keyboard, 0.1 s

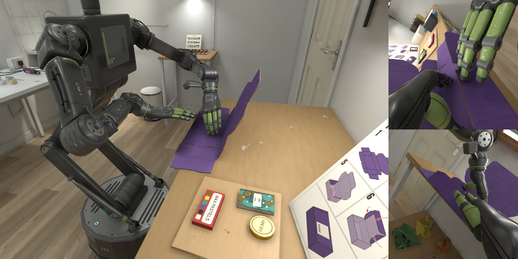R -95 462 851, 38 92 7, 90 -39 19, 29, tips 55 104 74, 27 143 97, 1 154 101, -17 145 97, -40 123 85. L 67 447 838, 22 97 -6, 17 3 99, 96, tips 14 14 121, 21 -103 125, 4 -107 125, -12 -107 121, -28 -104 102. Base. Camera 1241, -1 48 88, 100 1 0

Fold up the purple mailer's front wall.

R> a11 r3 s13 q3 l2 x1 middle 1 -1 2 L> x7
